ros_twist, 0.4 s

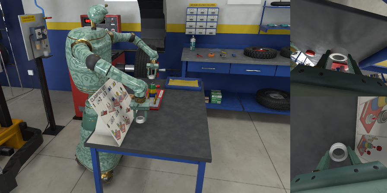R 519 -451 55, 0 -2 -100, -98 -19 1, 52. L 428 333 53, 1 -57 -82, 100 1 1, 52. Base. Camera 810 -1551 723, -21 89 -41, 97 23 -1

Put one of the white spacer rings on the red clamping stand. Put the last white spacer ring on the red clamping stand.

right_twist: {linear: {x: -0.006, y: 0.154, z: 0.118}, angular: {x: 0.01, y: -0.01, z: -0.11}}
right_gripper: {position: 0.042}
left_twist: {linear: {x: 0.053, y: -0.177, z: 0.073}, angular: {x: 0.00, y: 0.00, z: 0.00}}
left_gripper: {position: 0.042}
cmd_vel: {linear: {x: 0.000, y: 0.000}, angular: {z: 0.000}}
